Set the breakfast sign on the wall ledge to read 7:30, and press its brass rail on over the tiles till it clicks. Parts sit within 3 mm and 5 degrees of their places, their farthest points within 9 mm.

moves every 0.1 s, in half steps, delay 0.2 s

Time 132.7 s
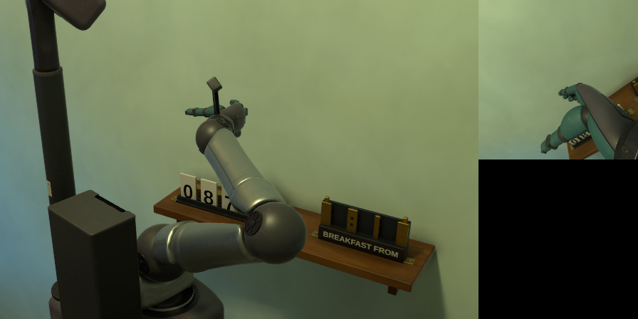C525 R484645630447517583585505553096t515488623i521606624m504606625r487607622l472604602e514644488

hold
Rm500498500
Ri498500500m500481499r500489501l500498501
Ri496500500m500456485r500458494l502476507
Ri495500500m502445462r502437467l506446496
Rm502459456r503449447l507439468
Ri498500500m502482469r502477457l505461455
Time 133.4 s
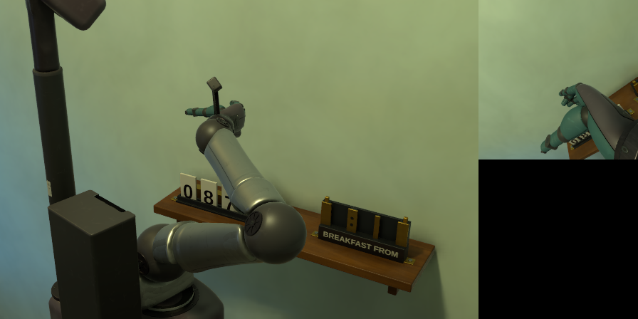C525 R484645630447517583585505553080t515488623i517606624m504561609r488562613l474577609e514644488

Rl501489465
Rm500499494r500500496l500500486
Rt500501500i500499500m500500495r500501495l500501493
R498502501497500497500t500512501i500489501
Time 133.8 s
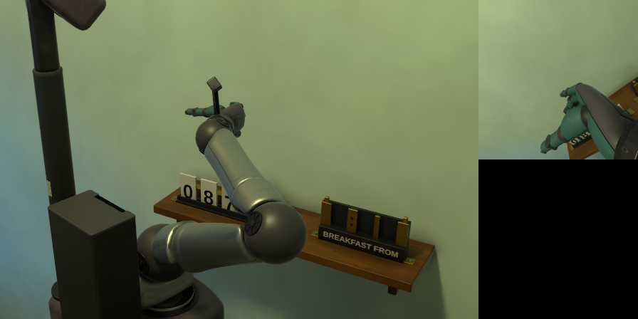C525 R484645630447517583585505553071t515488623i516605624m506543578r490539571l478538564e514644488

R499506502494498493500t500514501i500488501
R500512508486496485500t500515501i500485501
R503518512479496477500t500513500i500486500
R505524517471494469500t500513500i500487500
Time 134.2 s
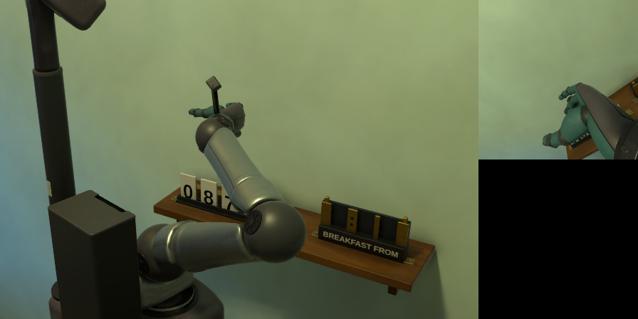C525 R484646630447522582585504553051t515502624i516592625m506543574r490540566l478539559e514643489

R503530520463492463500t500513500i500488500
R502534522457492458500t500512500i500488500e513460556
R501538525456490454500t500510500i500488500e504450561
R501538525456490452500t500509500i500489500e493440566
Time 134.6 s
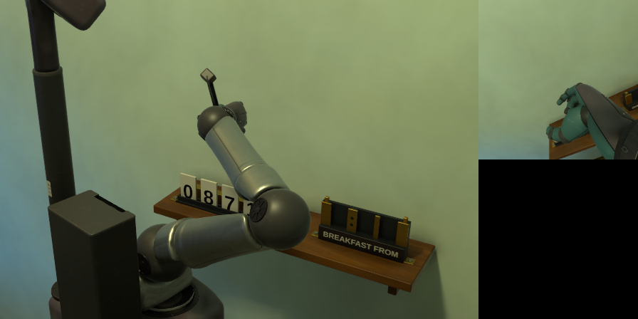C525 R485652633451548573583498556027t515517624i516575625m506543574r490540566l478539559e517639496

R499540525456490452500t500509500i500495500e486438570
R499540525456492452500t500503500i499496500e477434575
R499540527456492452500t500504500e467430577
R499540527456492452500t500503499i500495499e458428580
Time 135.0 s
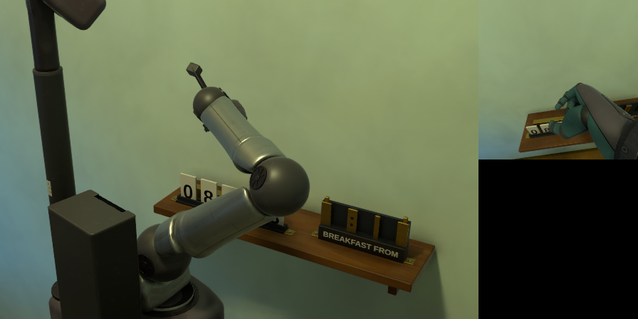C525 R486660637465576554578491562012t515527625i516566625m506543574r490540566l478539559e515629508

R499540527456490452500t500509498i501490498m500500498r500500497l501501498e446428583
R499542527456490454500t500501500i500501500m500500501r501500500l501500500e434430585
R499544525456490454500i500503501m500500501r500500501
R499544525456492454500i499505501r500500501
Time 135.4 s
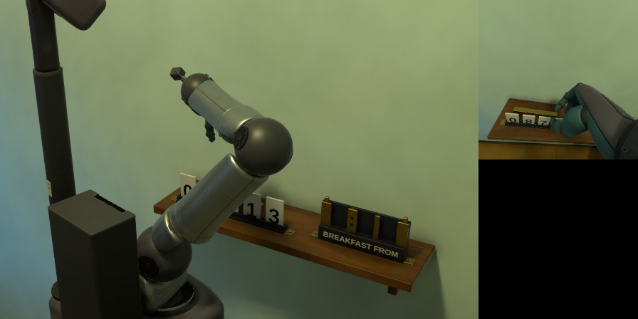C525 R487667641484593533572488569004t515532623i516559624m506543573r490540565l479539558e510620518

R497546526456492452500e384436590
R498540523462492459500e377444580
R498532517470494467500
R499524511479496477500
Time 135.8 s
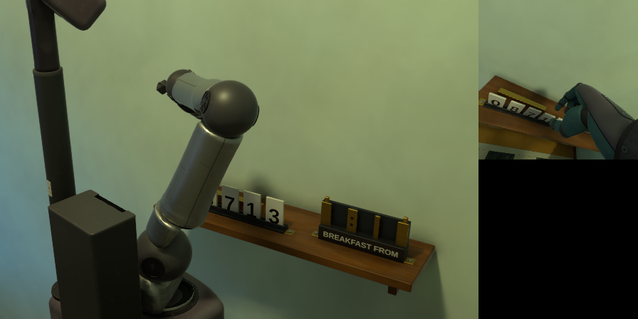C525 R487677645513599504564489576009t515530624i515564625m506543574r490540566l479539559e489606537

R502520506484496480500
R500516506485496481500
R501522510482496480500e513506556
R502534514474496474500
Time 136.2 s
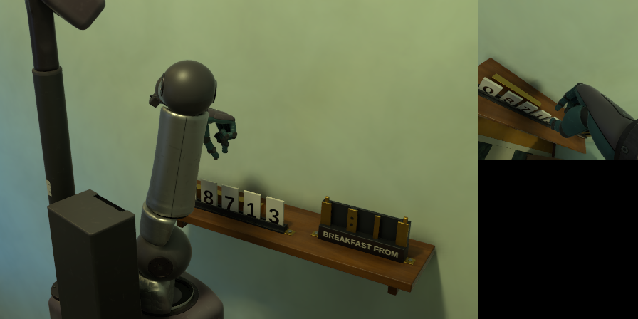C525 R488680646526596493560490579009t515530624i515564625m506543574r490540566l479539559e475602544

R502548516469494469500
R500558521465492462500
R498566521462492459500
R498568521464492458500
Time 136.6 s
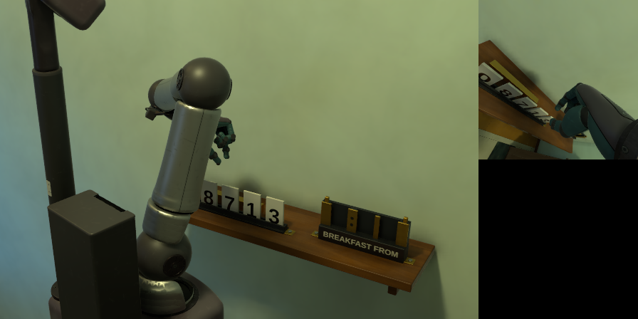C525 R489687649542588478556494582009t515530624i515564625m506543574r490540566l479539559e486607561

R497564518467492463500
R497550511476494471500
R497536505483496482500
R500520500491498490500
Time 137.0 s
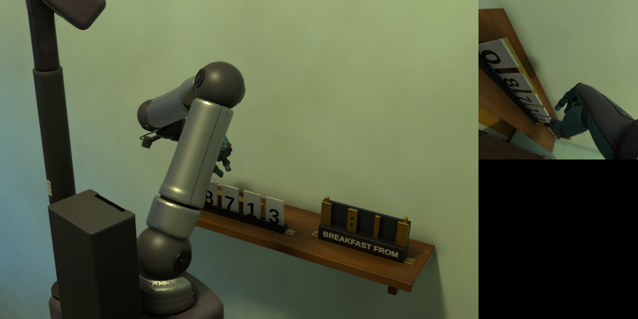C525 R489697652561571464552499586009t515530624i515564625m506543574r490540566l479539559e490616582

hold
R501500498499498498500
hold
hold
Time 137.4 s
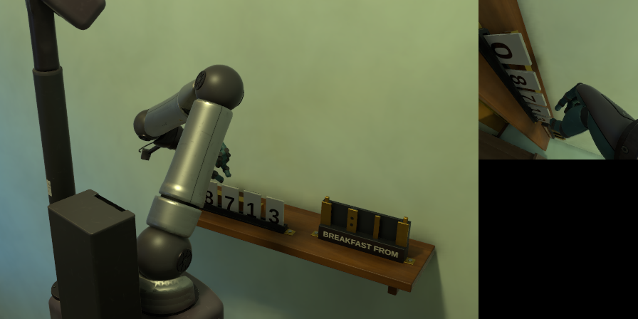C525 R489700652564567462551500586009t515530624i515564625m506543574r490540566l479539559e489618586

hold
hold
hold
R500498494
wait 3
R507508509
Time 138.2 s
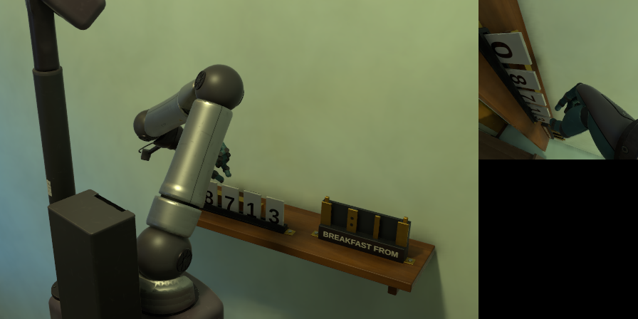C525 R489700652564566462551500586009t515530624i515564625m506543574r490540566l479539559e489618585

R514522521
R519542532
R519556532
R514558521
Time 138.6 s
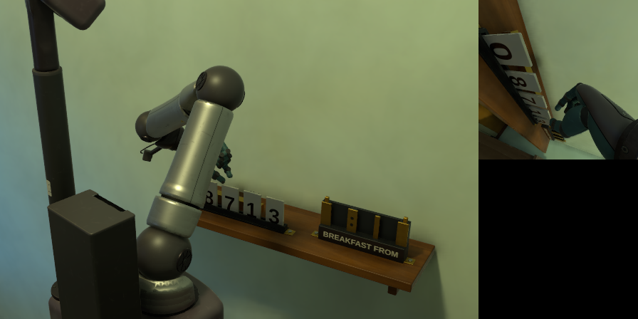C525 R491702654564567462551500586009t515530624i515564625m506543574r490540566l479539559e490619587

R509548510
R502530501
hold
hold
